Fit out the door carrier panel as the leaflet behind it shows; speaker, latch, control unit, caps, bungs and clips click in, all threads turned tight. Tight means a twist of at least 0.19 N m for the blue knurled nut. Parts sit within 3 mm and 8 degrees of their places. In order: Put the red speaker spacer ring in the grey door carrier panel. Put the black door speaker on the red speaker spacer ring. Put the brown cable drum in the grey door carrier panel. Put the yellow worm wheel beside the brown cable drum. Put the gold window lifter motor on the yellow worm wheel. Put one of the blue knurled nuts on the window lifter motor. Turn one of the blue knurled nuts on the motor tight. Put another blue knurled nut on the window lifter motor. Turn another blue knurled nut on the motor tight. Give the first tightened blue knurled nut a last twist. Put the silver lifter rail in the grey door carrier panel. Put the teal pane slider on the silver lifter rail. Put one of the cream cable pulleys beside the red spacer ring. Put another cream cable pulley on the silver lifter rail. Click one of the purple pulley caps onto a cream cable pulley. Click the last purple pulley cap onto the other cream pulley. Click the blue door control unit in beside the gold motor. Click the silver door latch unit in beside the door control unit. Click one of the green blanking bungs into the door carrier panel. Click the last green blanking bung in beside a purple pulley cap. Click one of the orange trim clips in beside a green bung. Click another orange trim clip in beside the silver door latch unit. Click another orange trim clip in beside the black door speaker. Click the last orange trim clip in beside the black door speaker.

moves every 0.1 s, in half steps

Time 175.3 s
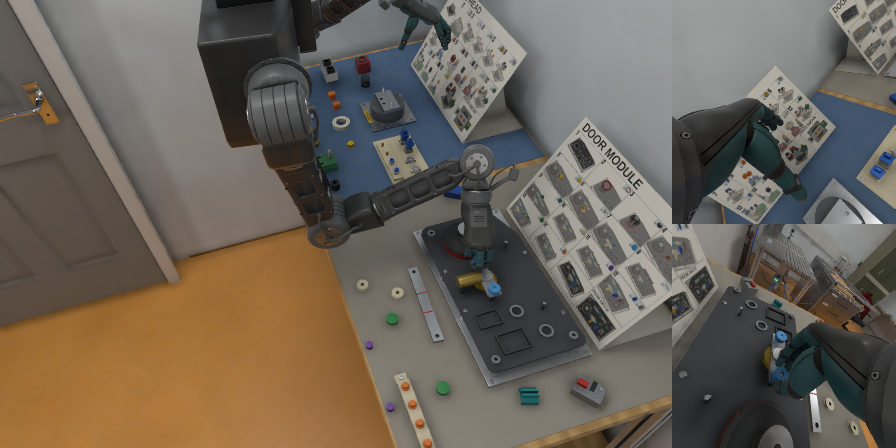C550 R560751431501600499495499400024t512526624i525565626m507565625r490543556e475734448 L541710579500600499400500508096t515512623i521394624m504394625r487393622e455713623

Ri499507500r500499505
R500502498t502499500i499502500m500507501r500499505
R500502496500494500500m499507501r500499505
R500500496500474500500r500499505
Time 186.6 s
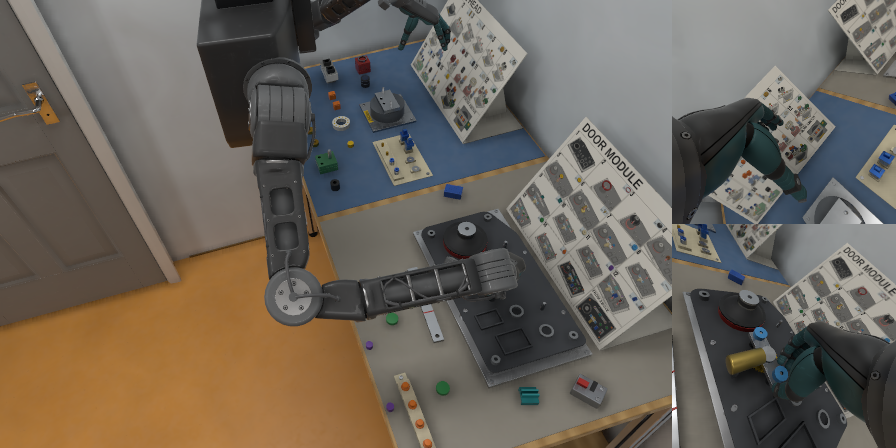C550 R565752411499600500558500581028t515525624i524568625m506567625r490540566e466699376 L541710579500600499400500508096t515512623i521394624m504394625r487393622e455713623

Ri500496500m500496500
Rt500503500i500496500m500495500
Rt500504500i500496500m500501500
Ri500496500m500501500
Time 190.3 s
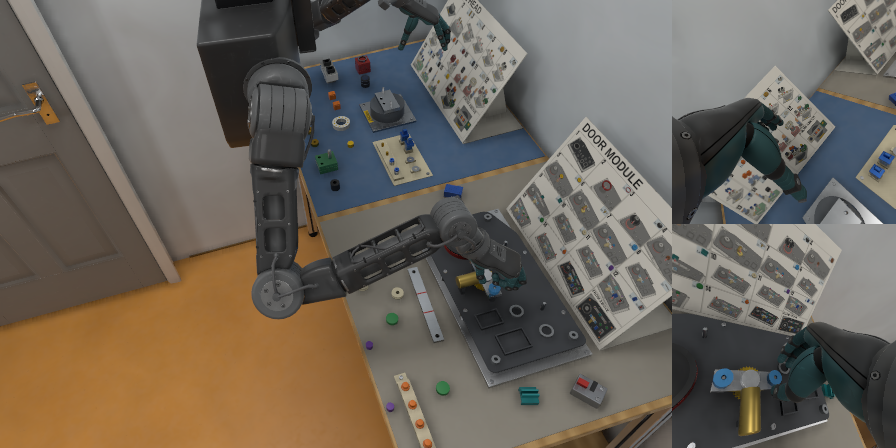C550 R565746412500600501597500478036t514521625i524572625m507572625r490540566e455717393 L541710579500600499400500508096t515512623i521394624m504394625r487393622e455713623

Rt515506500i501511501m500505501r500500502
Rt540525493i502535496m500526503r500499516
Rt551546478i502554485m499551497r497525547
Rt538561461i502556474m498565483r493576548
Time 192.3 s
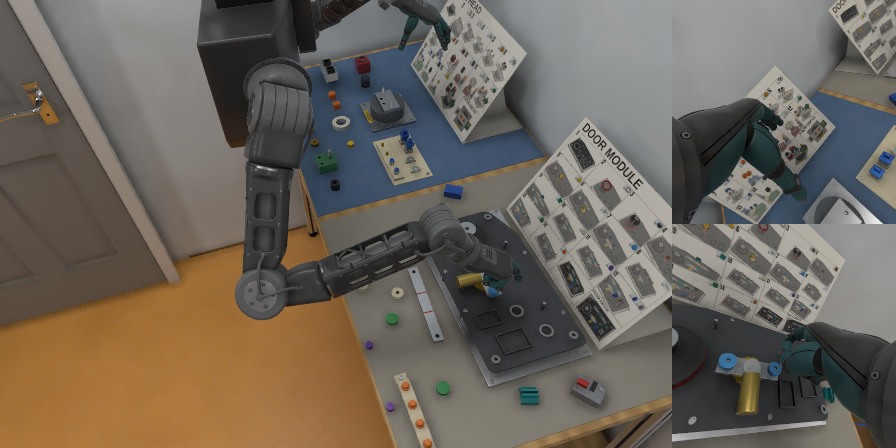C550 R560747411504600502600496491000t533578595i529610622m505540564r490537559e448715391 L541710579500600499400500508096t515512623i521394624m504394625r487393622e455713623

R447504489501466488500
R449502489499466488500
R449502489499466488500
R449502489499466488500
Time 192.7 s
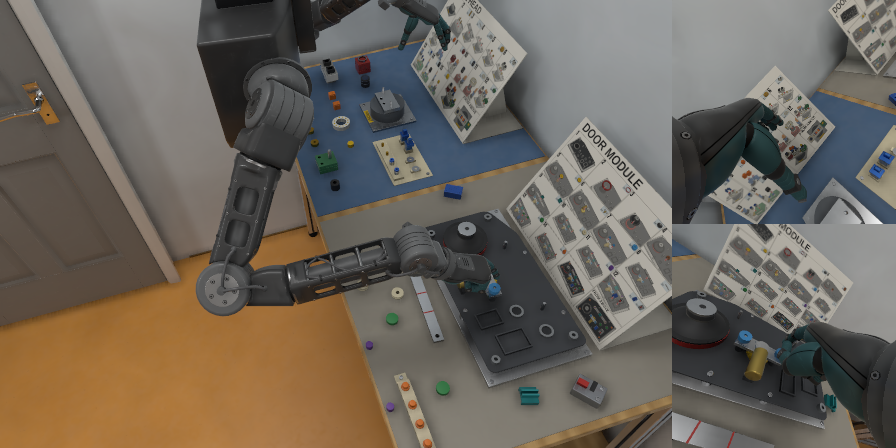C550 R549747408512599503598488515000t533578595i529610622m505540564r490537559e433706388 L541710579500600499400500508096t515512623i521394624m504394625r487393622e455713623

R449504489499466488500
R449504489497466490500e448452493
R451504489495468490500e450468509
R451506489495468488500e453484523
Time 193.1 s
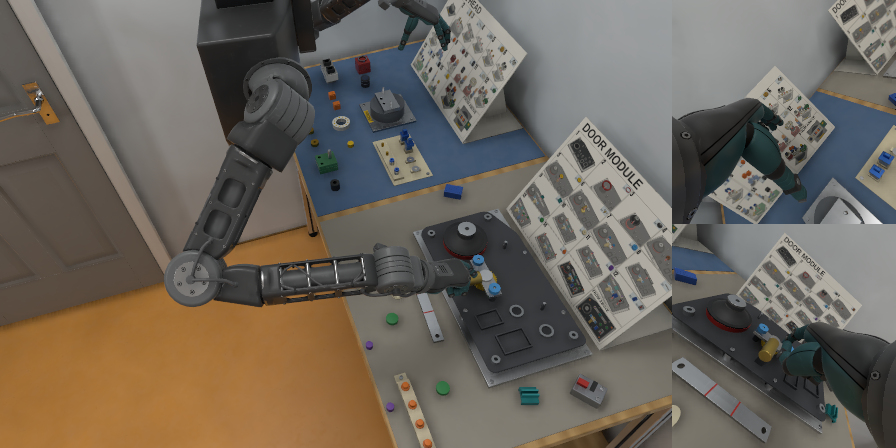C550 R539748406519598505591481538000t533578595i529610622m505540564r490537559e422697387 L541710579500600499400500508096t515512623i521394624m504394625r487393622e455713623

R451514489495468488500e456496531
R451522487495468488500e460512540
R453534489495470488500e469532556
R455550491495472490500e478544563
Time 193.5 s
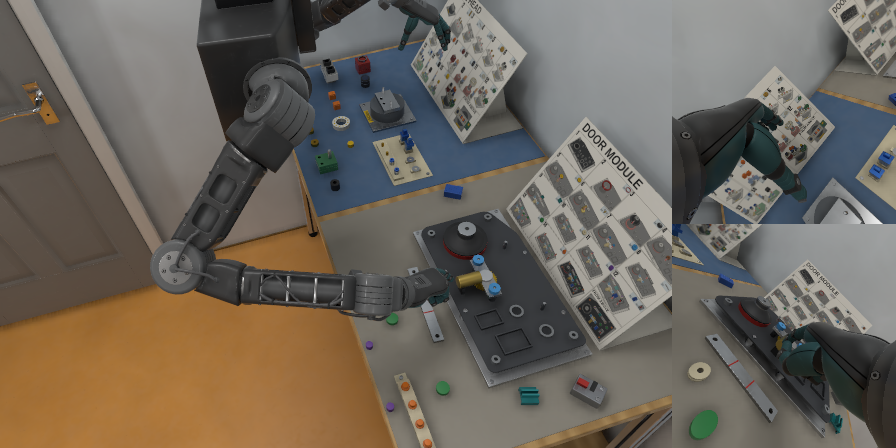C550 R530753404526596507578475557000t533578595i529610622m505540564r490537559e413699396 L541710579500600499400500508096t515512623i521394624m504394625r487393622e455713623

R464572494496476492500e491542553
R474586496496482494500e504532534
R486580497498488496500e509524518
R494560498498494498500
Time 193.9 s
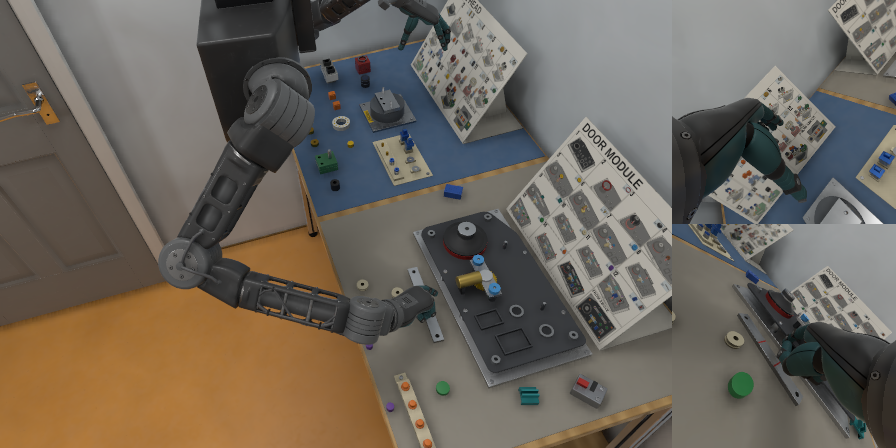C550 R525768403530595508570473566000t533578595i529610622m505540564r490537559e413706404 L541710579500600499400500508096t515512623i521394624m504394625r487393622e455713623

R498532500
R498512500
hold
hold
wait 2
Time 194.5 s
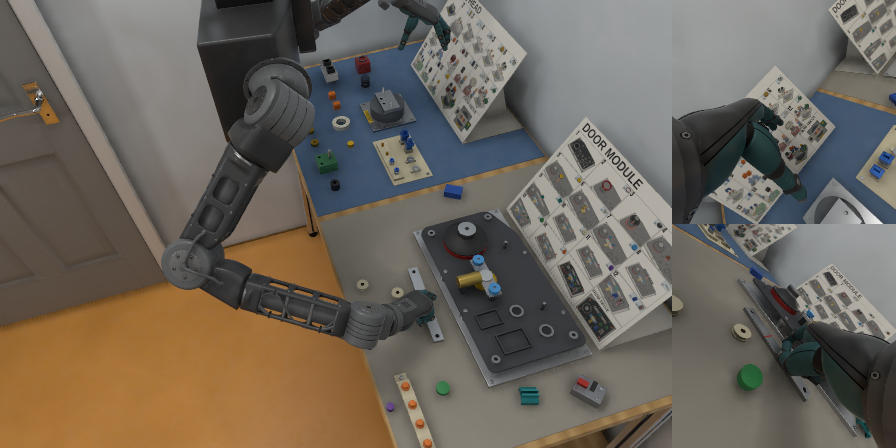C550 R525771403530595507570473566000t533578595i529610622m505540564r490537559e414707404 L541710579500600499400500508096t515512623i521394624m504394625r487393622e455713623

R502506500
R502514502
R502516502
R500516500
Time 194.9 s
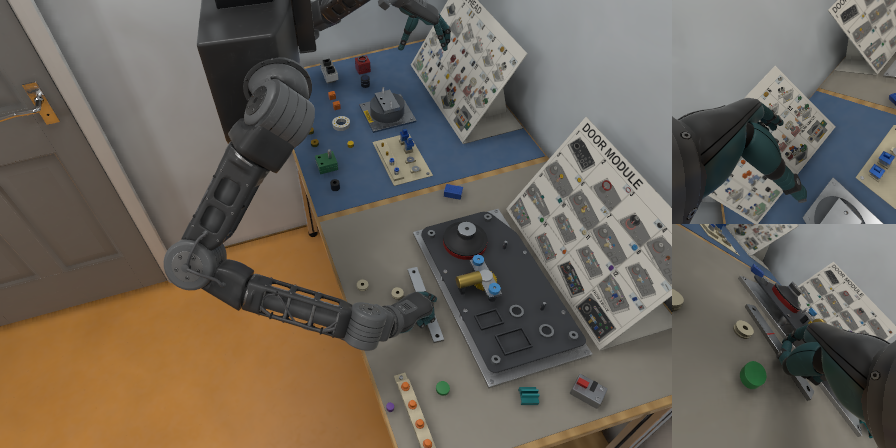C550 R526773403530595507570473566000t533578595i529610622m505540564r490537559e414708405 L541710579500600499400500508096t515512623i521394624m504394625r487393622e455713623

R494510498
R486504497
R482500497
R482498497
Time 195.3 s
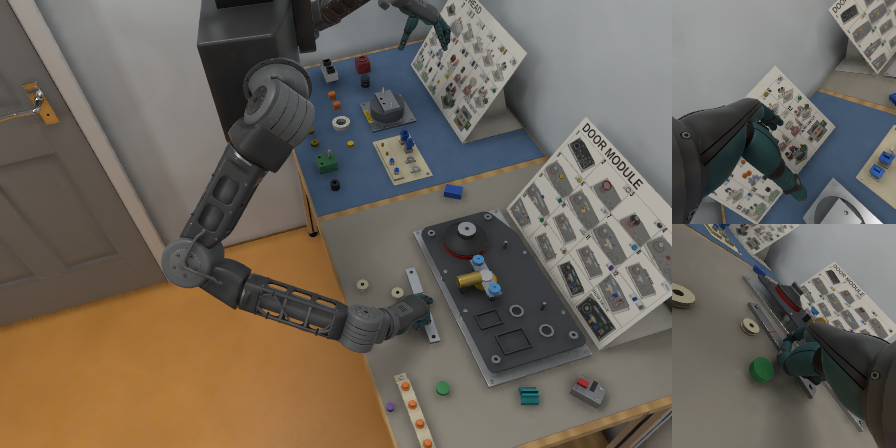C550 R523774403530595507570473566000t533578595i529610622m505540564r490537559e413708406 L541710579500600499400500508096t515512623i521394624m504394625r487393622e455713623

R492484500
R502470506498500504500i500500499
R511464519497500514500
R516466531495500522500
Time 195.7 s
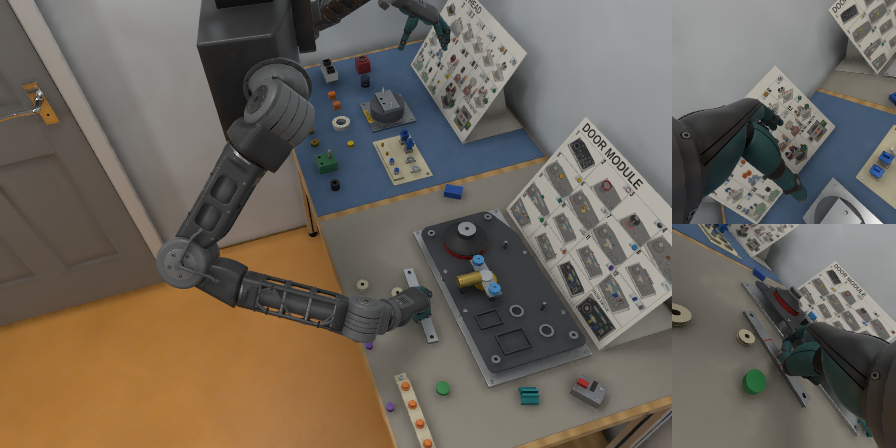C550 R523769405524597506572479566000t533578595i529610621m505540564r490537559e412705403 L541710579500600499400500508096t515512623i521394624m504394625r487393622e455713623

R518468541494500528500
R519470543494500530500i500500501
R516472539496500528500
R514478531495500524500
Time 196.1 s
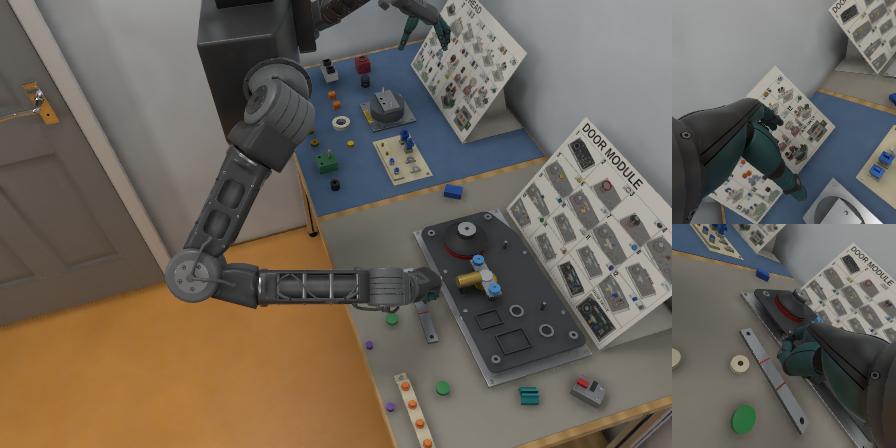C550 R526763413504600502574496567000t533578595i529610622m505540564r490537559e419702393 L541710579500600499400500508096t515512623i521394624m504394625r487393622e455713623

R507488520
hold
hold
R500500500
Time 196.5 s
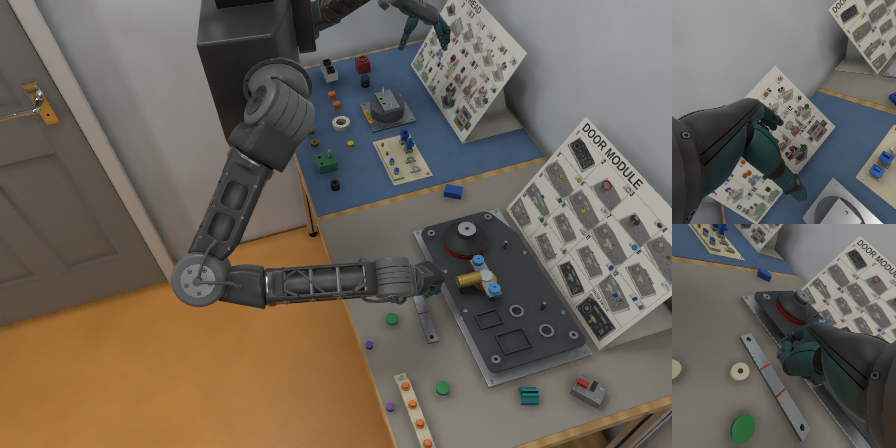C550 R526762415500600501574500567000t533578595i529610622m505540564r490537559e422702391 L541710579500600499400500508096t515512623i521394624m504394625r487393622e455713623

hold
Rt499494507i497499500
Rt497472524i493498501m500501503r500501501
Rt490435532i492497502m501501505r500501504
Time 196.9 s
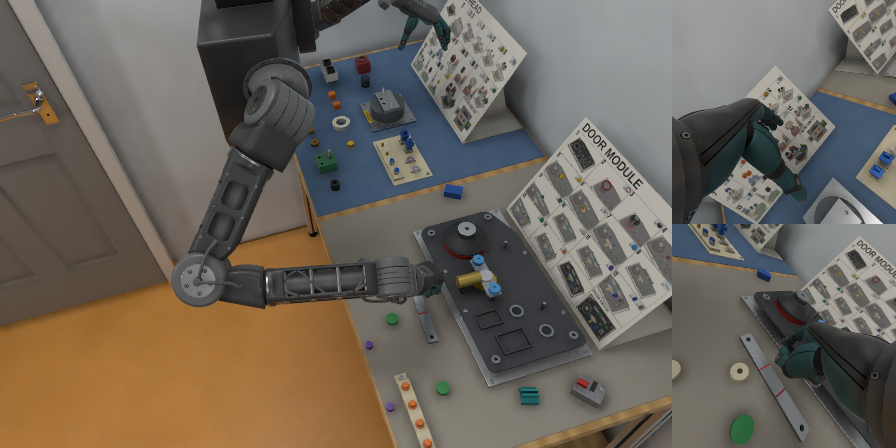C550 R526762415500600501574500567000t532564610i524609622m506540565r490538559e422702391 L541710579500600499400500508096t515512623i521394624m504394625r487393622e455713623

Rt488426523i491495502m501503508r500502506
Rt486437506i493497501m501502506r500502506
Rt490465496i495498500m500502505
Rt494483496
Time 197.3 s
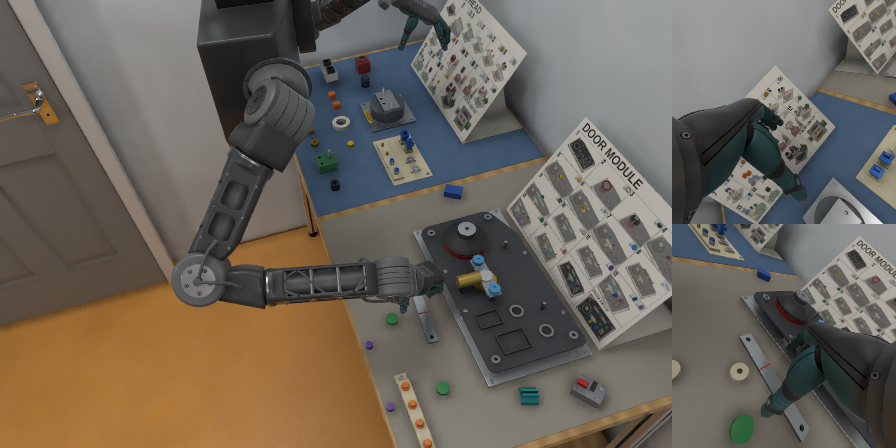C550 R526762415500600501574499567064t518495625i516606624m507543573r490540565e422702391 L541710579500600499400500508096t515512623i521394624m504394625r487393622e455713623

hold
hold
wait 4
R500494500500508502500t499512501i499485502
R500490500500514500500t499516501i499481497
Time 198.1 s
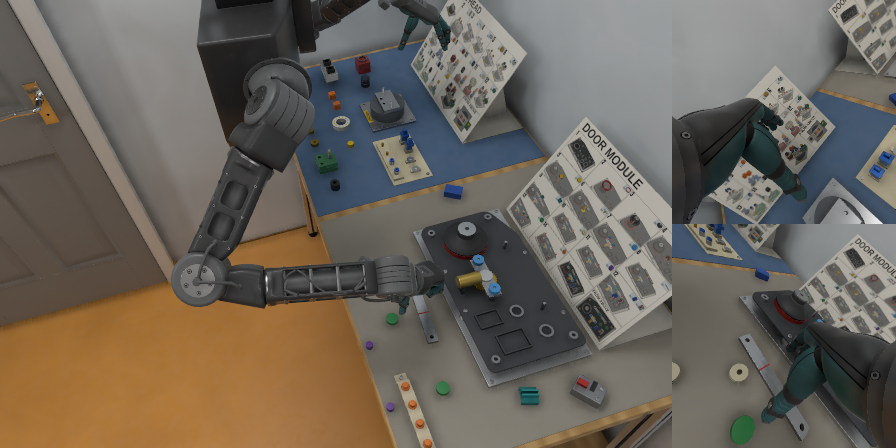C550 R526761415499600501576500564062t515494624i515598625m506543574r490540566e422702391 L541710579500600499400500508096t515512623i521394624m504394625r487393622e455713623

R500486500500520500500t500514499i500484495
R500484500500524500500t500510494i501486483
R500482500500528500500t500511487i501489486
R500480500500530500500t501511484i501490489
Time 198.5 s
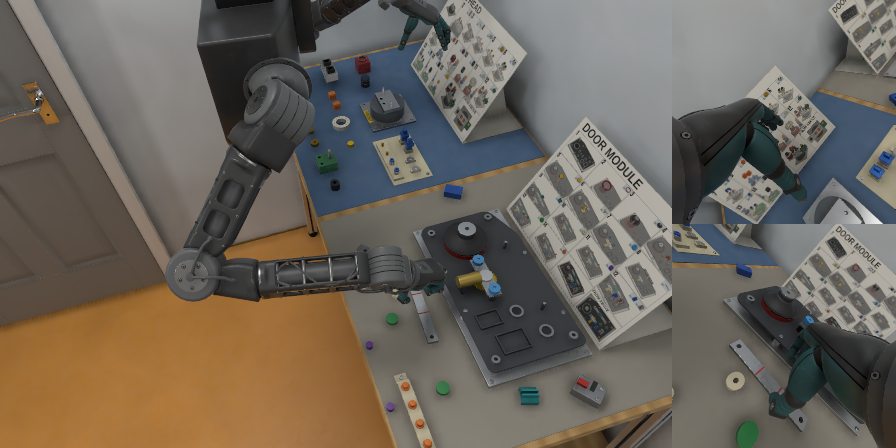C550 R526758415500600501586500550034t515511616i516577609m506543574r490540566e418703395 L541710579500600499400500508096t515512623i521394624m504394625r487393622e455713623

R500480502500530500500t501510488i500497497
R500482500500530500500t501507494i501495500
R500494500500528500500t500503498
R500508500500524500500t500504499i500499500
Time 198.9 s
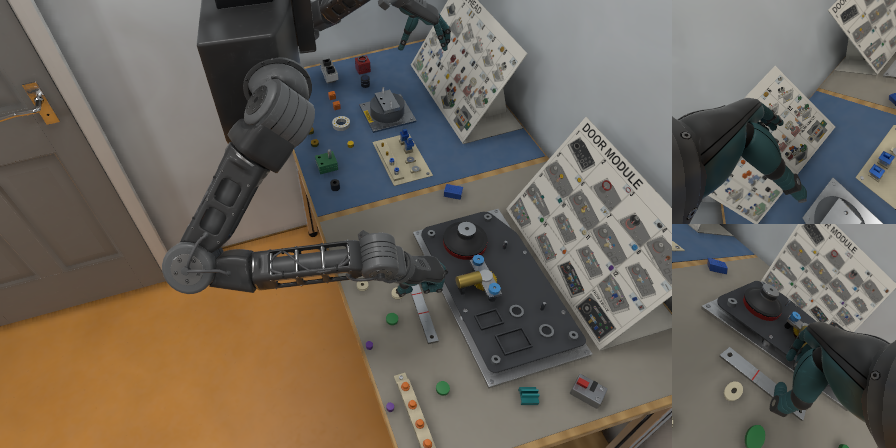C550 R526756415500600501595500532024t516519607i517572608m506543574r490540566e415706401 L541710579500600499400500508096t515512623i521394624m504394625r487393622e455713623

R500526502500520500500t500505498i500496498m500500499r500500499
R500538502498516500500t501503500i500500499m500500501r500500501
R500550500498512500500t500502499i501495498m500500499r500500499
R500554500500508500500t500507498i501492497m500500497r500500497
